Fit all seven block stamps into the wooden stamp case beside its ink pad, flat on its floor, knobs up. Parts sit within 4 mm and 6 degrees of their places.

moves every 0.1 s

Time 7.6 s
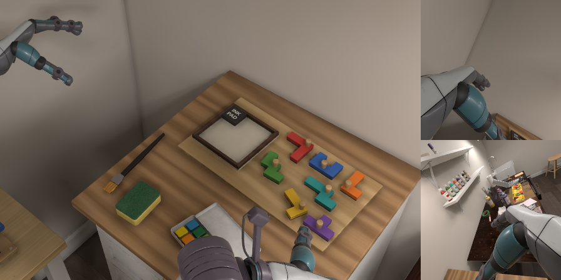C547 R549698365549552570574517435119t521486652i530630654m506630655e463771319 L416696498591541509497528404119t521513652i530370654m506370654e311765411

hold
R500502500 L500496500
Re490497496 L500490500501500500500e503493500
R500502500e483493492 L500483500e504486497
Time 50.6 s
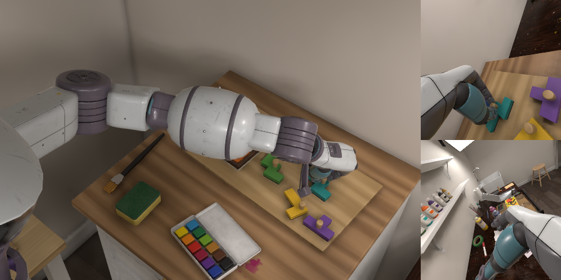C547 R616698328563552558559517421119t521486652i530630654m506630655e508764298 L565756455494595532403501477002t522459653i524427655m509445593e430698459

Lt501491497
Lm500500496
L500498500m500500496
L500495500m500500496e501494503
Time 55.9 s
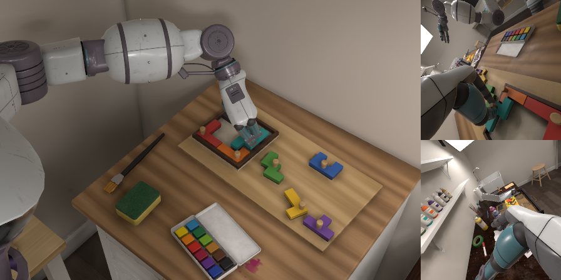C547 R616698328563552558559517421119t521486652i530630654m506630655e508765298 L521751484533594507468505595002t522458653i524428655m509444578e395688471

L499505499
L500505498
L500507497
L501506498
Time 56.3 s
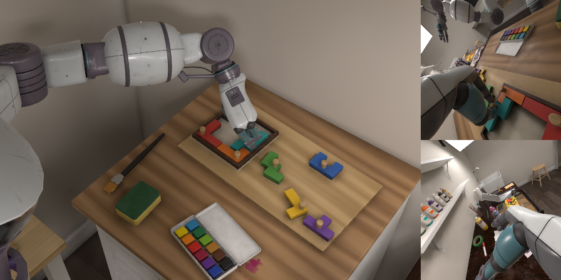C547 R615698328563552558559517421119t521486652i530630654m506630655e508765298 L521753483533594507468504595002t522458653i524428655m509444578e395689471

L500505499
L500503499500501500500
hold
hold
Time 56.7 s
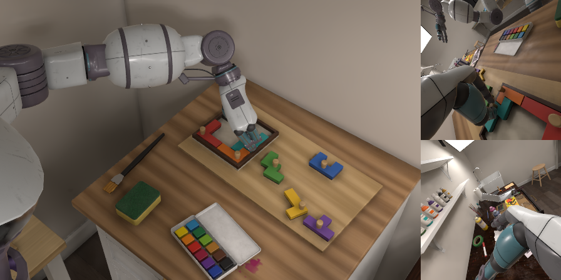C547 R615698328563552558559517421119t521486652i530630654m506630655e508765298 L521755483533594507469504595002t521458653i524428655m509444578e395690471

hold
Lt501496499i500504499
Lt501500500i500501500
Lt500501500i500499500
hold
Lt500501500i500499500
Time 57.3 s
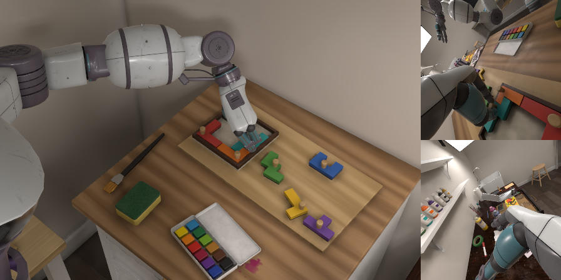C547 R616698328563552558559517421119t521486652i530630654m506630655e508765298 L521755483533594506469504595004t521460653i524426655m509444578e395690471

Li500498500
Lt500505500i499494500m500500501
Lt500507500i499493500m500500502
Lt500505500i499495500m500501505
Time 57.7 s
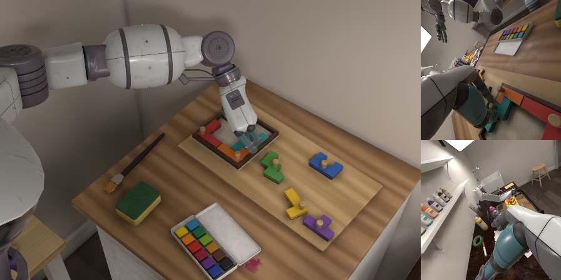C547 R616698328563552558559517421119t521486652i530630654m506630655e508765298 L521755483533594506469504595012t521465653i523421655m509444579e395690471

Lt500501500m500501507
L500498501m500502511
L500495501m500501508
L500490500t500501500i500499500m500500506
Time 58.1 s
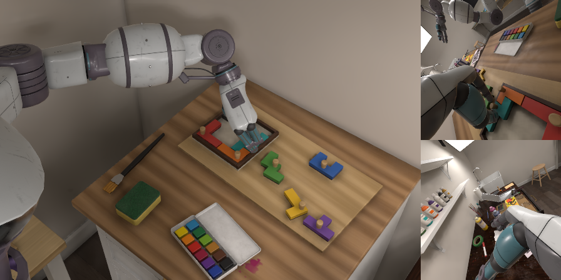C547 R616698328563552558559517421119t521486652i530630654m506630655e508765298 L522754483533594506469504595012t521465653i523419655m509446590e395690471

L499486500e498491503
L503483499500499500500m500500502
L510481497500497500500i500499500
L521483492500495500500
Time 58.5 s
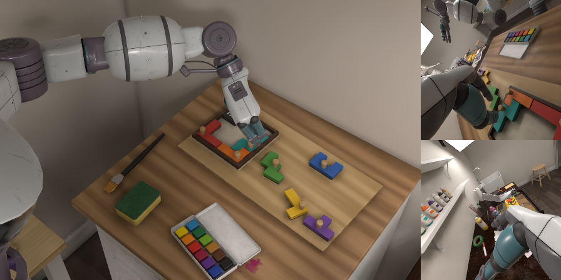C547 R615698328563552558559517421119t521486652i530630654m506630655e508765298 L524747482533594507466504594014t521466653i523418655m509446592e395687472

L530485489500493500500
L539487486501491500500e525493500
L546489484501490500500e531492499
L550492483501489500500e534493497
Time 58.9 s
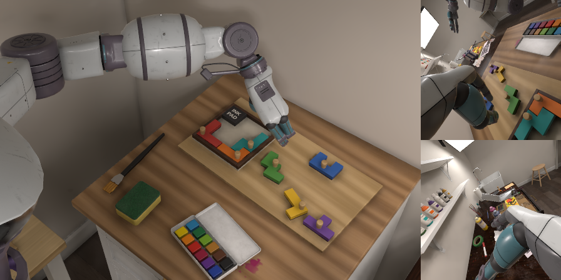C547 R616698328563552558559517421119t521486652i530630654m506630655e508764298 L540742477531594512455504589014t521466653i523418655m509446592e405684472

L550498481501488500500
L548500482502488500500
L544503484502490500500
L537508487501492500500e529499492
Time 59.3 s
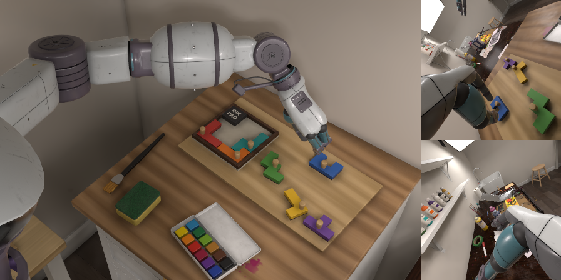C547 R616698328563552558559517421119t521486652i530630654m506630655e508765298 L558742470528595517442502582014t521466653i523418655m509446592e420683469

L529512489501493499500
L520514493501495499500
L512516495501497499500
L506513498
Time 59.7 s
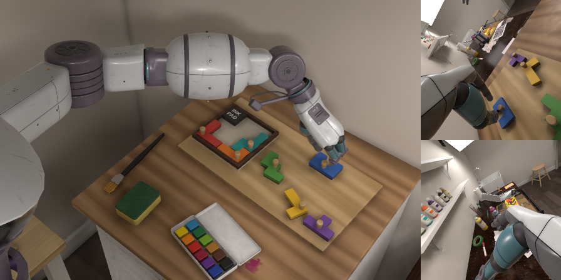C547 R616698328563552558559517421119t521486652i530630654m506630655e508765298 L566748468527594520437502578014t521466653i523418655m509446592e427685466

L502507499
L501502500500500500500
hold
hold
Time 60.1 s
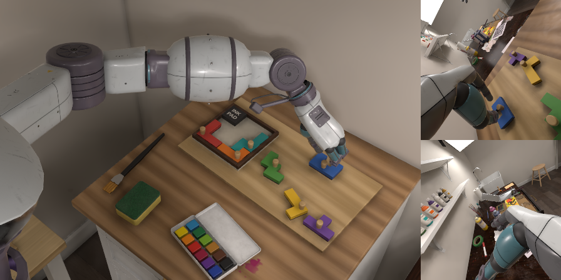C547 R616698328563552558559517421119t521486652i530630654m506630655e508765298 L566749468527594520437502578014t521466653i523418655m509446592e428686466

L500504499
L500508499
L500512499
L500513500501500499500t500499500i500502500
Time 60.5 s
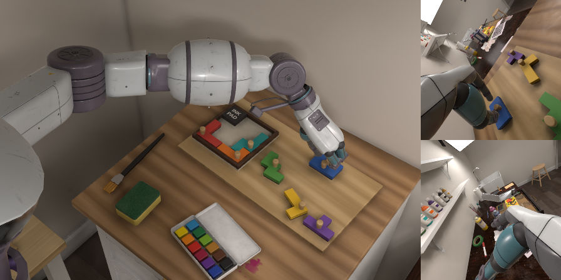C547 R616698328563552558559517421119t521486652i530630654m506630655e508765298 L566752467527594520437502578014t521466653i523418655m509446592e428687465

L500512500t500496500i500504500
L499508500t500497500i500504499
L500504500t500500501i500502500
L500502500t500498500i500501500
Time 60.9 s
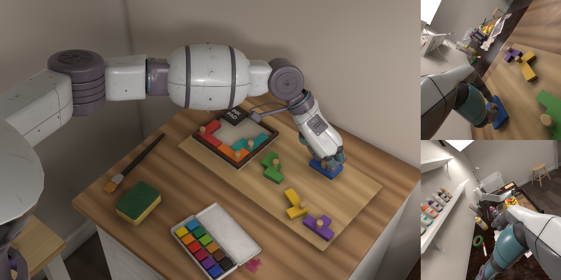C547 R616698328563552558559517421119t521486652i530630654m506630655e508765298 L566755467527594521437501578010t521464653i523421655m509446592e428689464

Li500503500
Lt500498500i500501500
Lt500496500i500504500
Lt500496500i501504500
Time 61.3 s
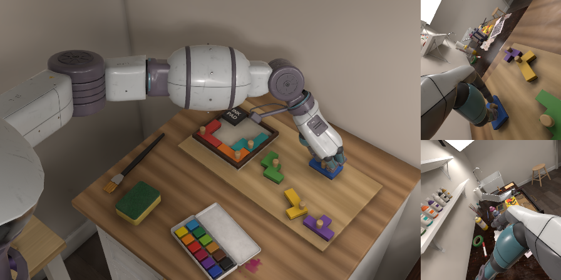C547 R616698328563552558559517421119t521486652i530630654m506630655e508765298 L566755467527594521437501578005t521461653i524424655m509446592e428689464

Lt500495500i501505500
Lt500495500i501505500
Lt500499499i500502499
Lt500496498i500505498m500500499
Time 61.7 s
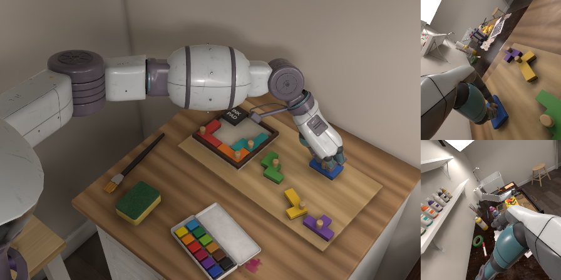C547 R616698328563552558559517421119t521486652i530630654m506630655e508765298 L566755467527594521437501578002t521459653i524427655m509446592e428689464

Lt501492497i501508497m500501496
Lt501491497
L500499500m500500496
L500496500t501492498m500500496
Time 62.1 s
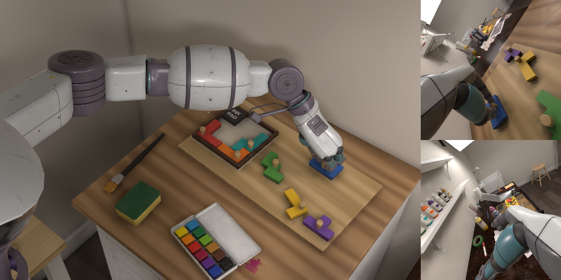C547 R616698328563552558559517421119t521486652i530630654m506630655e508765298 L566755467527594520437501578000t521457652i524428655m509446588e428689464

L500491500m500500496
L500484501m500500496e499488504
L500479501
L500477500m500500496
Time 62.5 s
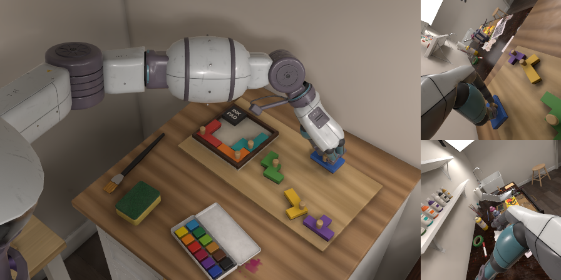C547 R616698328563552558559517421119t521486652i530630654m506630655e508764298 L566748468528594521437501578000t521458653i524428655m509446584e428685466

L499483499499500501500
L500488500m500500496
L500492501
Lm500499498
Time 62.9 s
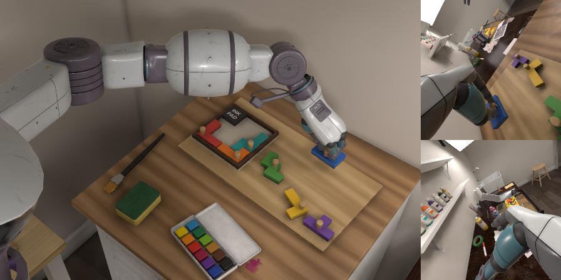C547 R616698328563552558559517421119t521486652i530630654m506630655e508764298 L566744467527594520437501578000t521458653i524428655m509446580e427683466

hold
hold
L494497503
L486495506
L475494510
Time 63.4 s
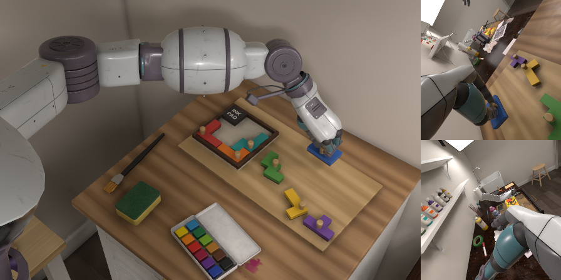C547 R616698328562552558559517421119t521486652i530630654m506630655e508765298 L563743469527594520437501578001t521457653i524428655m509445579e425683467

L467496512499500499500e467497510
L459497515499499499500
L455496517
L452497518
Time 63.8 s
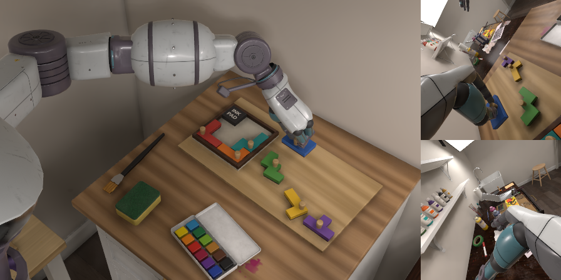C547 R615698328562552558559517421119t521486652i530630654m506630655e508764298 L546741475528594520436502577001t521457653i524428655m509445579e409682471

L452499519499500500500e454499506
L452501518e454498504
L452501518499500499500e455498502
L452501519e456499500
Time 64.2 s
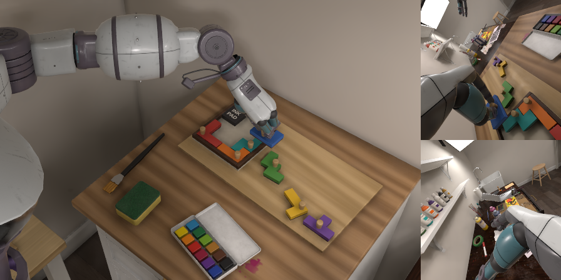C547 R616698328562552558559517421119t521486652i530630654m506630655e508764298 L527741482529594520436504577001t521457653i524428655m509445579e390682473

L453502519499500500500e458499499
L457505516498500500500e463500498
L463505514
L471504512
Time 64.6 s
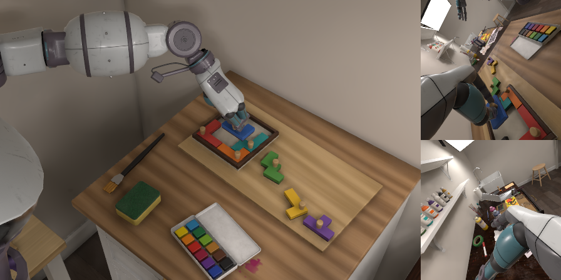C547 R615698328562552558559517421119t521486652i530630654m506630655e508765298 L510742489530594519436505577001t521457653i524428655m509445579e375681472

L477506509
L485510505
L491511503
L496513501
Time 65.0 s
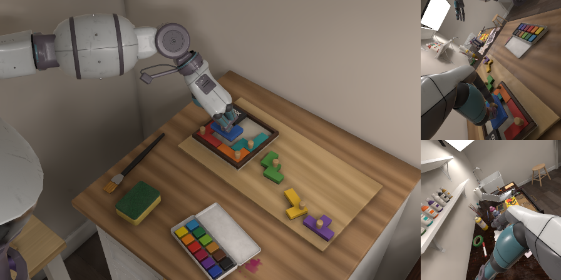C547 R615698328562552558559517421119t521486652i530630654m506630655e508765298 L504747491529594518436505577001t521457653i524428655m509445579e369683471

L499511501500499500500
L501508500
L500506500
hold
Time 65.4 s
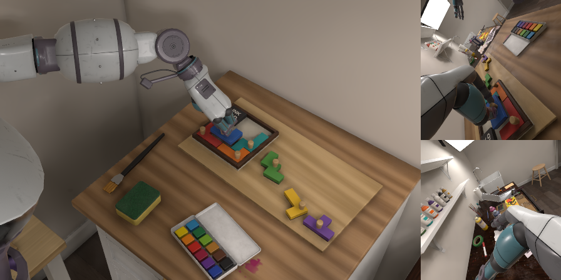C547 R616698328563552558559517421119t521486652i530630654m506630655e508765298 L504750491529594519435505576001t521457653i524428655m509445579e369684471

hold
hold
L501501502
L501501503
L501503502
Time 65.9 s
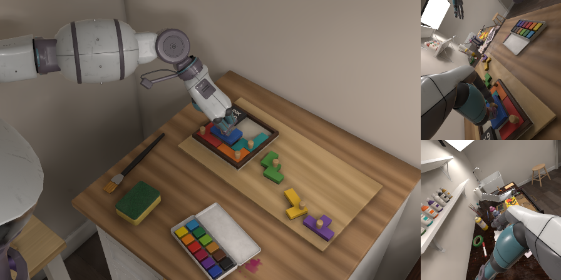C547 R616698328563552558559517421119t521486652i530630654m506630655e508765298 L505750491529594519435505576001t521457653i524428655m509445579e369685471

L500504501
L500506500e501500500
L500506500e501499500
L500506499500501500500
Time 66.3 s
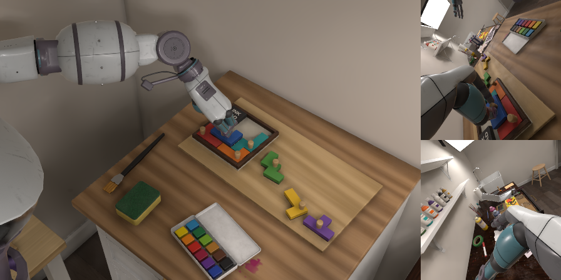C547 R616698328563552558559517421119t521486652i530630654m506630655e508764298 L505752492529594519435505576001t521457653i524428655m509445579e370685471

L499507498
L499507498
L499504499
L500502500
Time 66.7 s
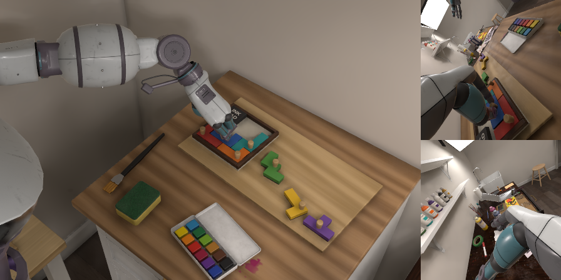C547 R616698328563552558559517421119t521486652i530630654m506630655e508764298 L504754491529594518436505577001t521457653i524428655m509445579e370686470

L500501500
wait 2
Lt501496499i501504499
Lt501500500i500501500
Lt500501500i500499500
Lt500501500
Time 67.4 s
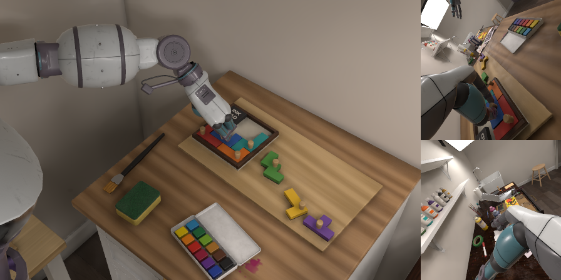C547 R616698328563552558559517421119t521486652i530630654m506630655e508764298 L504755491529594518436505577003t521459653i524426655m509445579e370686470

Lt500501500i500499500
Lt500501500i500499500
Lt500505500i499494500m500500501
Lt500505500i499493500m500502504
Li499495500m500501509
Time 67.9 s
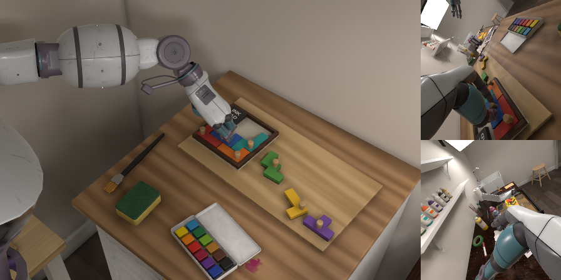C547 R616698328563552558559517421119t521486652i530630654m506630655e508764298 L504755491529594518436505577009t521463653i523422655m509446580e370686470

Lm500500506
L500498500m500500504
L500495500m500500503
L500490500t500502500i500499500
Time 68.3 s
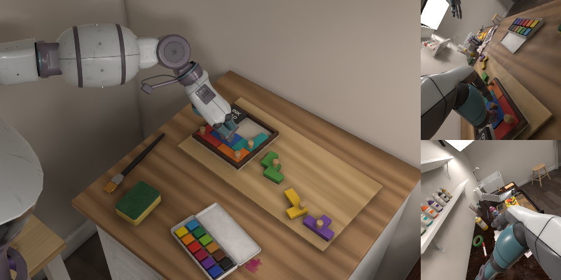C547 R616698328563552558559517421119t521486652i530630654m506630655e508764298 L504754491529594518436505577011t521464653i523419655m509447587e370686470

L500486500m500500503
L502483497m500500503
L507484492i500499500
L514486484m499499503
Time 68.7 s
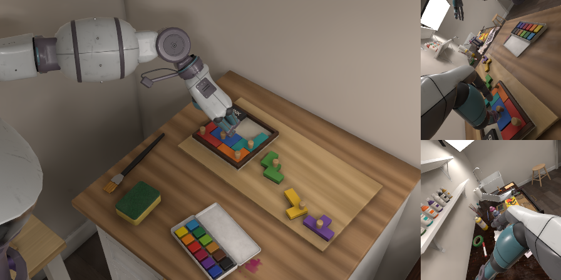C547 R615698328563552558559517421119t521486652i530630654m506630655e508764298 L505748490529594518436505577013t521466653i523418655m509447591e370684471

L521487476500499500500e512493504
L527488468500499501500e517493505
L532489462500499501500e523494505
L535491459500499501500e527498504
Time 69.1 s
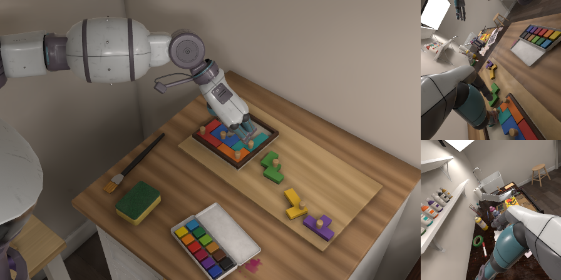C547 R615698328563552558559517421119t521486652i530630654m506630655e508765298 L515743478528594519435504576014t521466653i523418655m508446593e376681473

L536492458e529498503
L536494458501499500500e531499502
L535498458e533500500
L535499458500499501500e535501499
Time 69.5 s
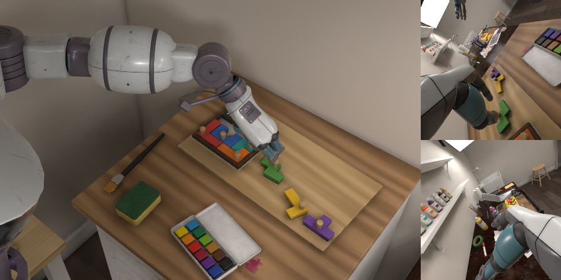C547 R616698328563552558559517421119t521486652i530630654m506630655e508765298 L530741461527594520434503575014t521466653i523418655m508446593e389681473

L535502458500499501500e537502498
L534505459e537504497
L531507464501499500500
L526507470
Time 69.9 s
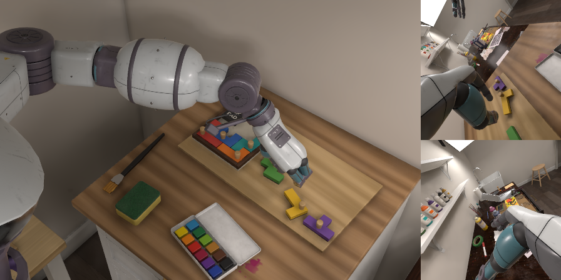C547 R616698328563552558559517421119t521486652i530630654m506630655e508765298 L543742445525595520433502574014t521466653i523418655m508446593e404682472

L519510476
L513512483
L508513490500500500500
L505510494
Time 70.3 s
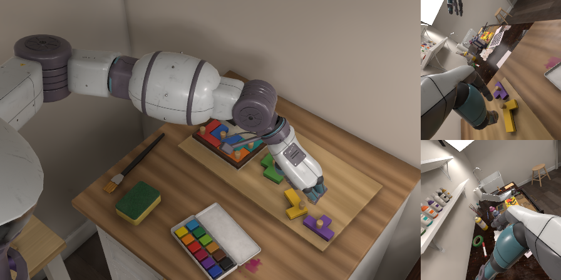C547 R616698328563552558559517421119t521486652i530630654m506630655e508764298 L549747437525595521432502574014t521466653i523418655m508446593e411685470

L502506498
hold
hold
hold
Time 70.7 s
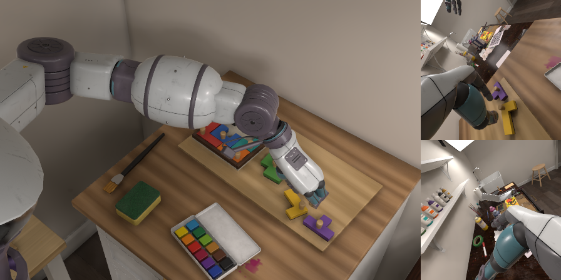C547 R616698328563552558559517421119t521486652i530630654m506630655e508764298 L550748437525595521432502574014t521466653i523418655m508446593e412686470

L499503500
L498508499
L498513498
L499514499t501500501i500502500e499504499
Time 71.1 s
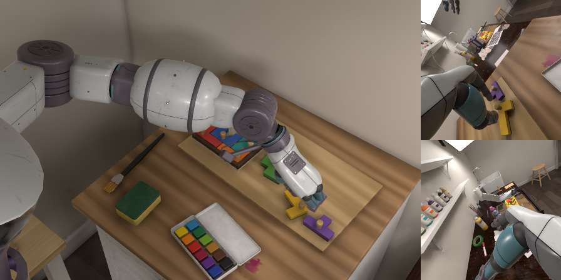C547 R616698328562552558559517421119t521486652i530630654m506630655e508765298 L549752436525595521432502574014t521466653i523418655m508446593e411687469

L500512499t500496501i500505500e499503499
L500509500e499502499
Lt500497499i500503499
L499503500t501494498i501506498m500500498
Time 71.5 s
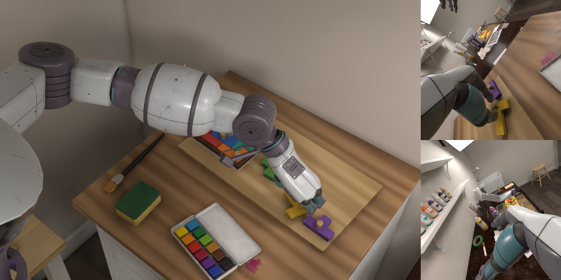C547 R616698328563552558559517421119t521486652i530630654m506630655e508764298 L549755437525595521432502574008t521462653i523423654m508446593e411688469

L500501499t500499500i500500501m500500501
Lt500497501i500502501m500500501
Li500501501m500500501
Lt500496500i501506500
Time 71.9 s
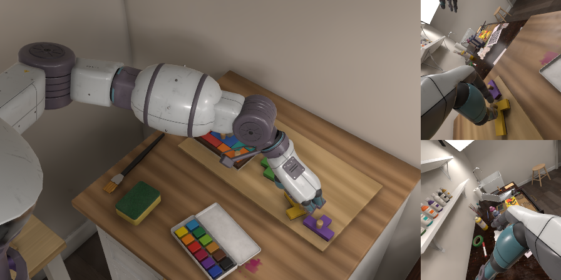C547 R616698328563552558559517421119t521486652i530630654m506630655e508764298 L549755436525595521432502574003t522459654i524425655m508446593e412688469

Lt500494500i501506500
Lt500498500i500504500
Lt500496498i500504498
Lt501492497i501507497m500500497
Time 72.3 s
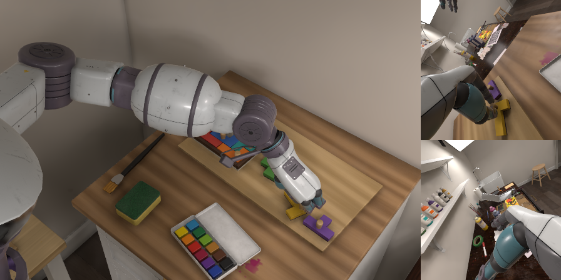C547 R616698328563552558559517421119t521486652i530630654m506630655e508764298 L549755436525595521432502574001t521458654i524427655m508446593e412688469

Lt501489496i502509496m500501496
L500499500
L500496500m501500496
L500490500t501491498m501500496
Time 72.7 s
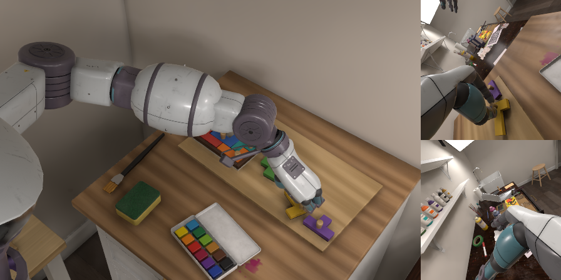C547 R616698328563552558559517421119t521486652i530630654m506630655e508764298 L549754436525595521432502574000t522457653i525427655m509446588e411688469

L500484501m500500496
L499480501m500500496
L500478501
L500481500m500500496
